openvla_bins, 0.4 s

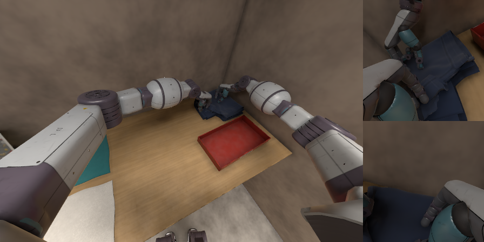R 286 -173 976, -31 66 68, -31 -75 58, 14, tips 23 34 153, 23 83 155, 9 54 91. L 162 -96 904, 4 61 79, -75 54 -38, 35, tips 21 -30 153, 30 -86 155, 6 -86 154. Base. Camera 697, 0 -64 -77

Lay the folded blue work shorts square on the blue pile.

128 128 128 128 128 128 30 128 128 128 128 128 128 128 128 128 128 133 134 128 128 128 76 128 128 128 127 127 128 128 128 128 128 128 128
